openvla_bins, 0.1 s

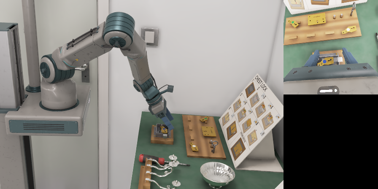R 128 123 1503, 54 77 33, -7 43 -90, 71. Base. Camera 779, 4 -92 -39

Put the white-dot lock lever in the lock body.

140 133 117 127 127 129 165 128 128 128
